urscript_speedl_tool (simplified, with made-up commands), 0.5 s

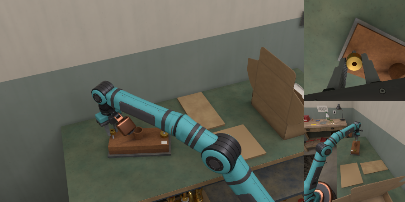R -269 1026 1121, 0 100 -1, 80 0 60, 29. Base. Camera 1138, -5 61 79, 100 8 0

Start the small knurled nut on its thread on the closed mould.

speedl(in_tool([0.001, 0.000, 0.022, 0.00, 0.00, 0.00]), a=5)
rq_move(212)
set_base([0.000, 0.000, 0.000])
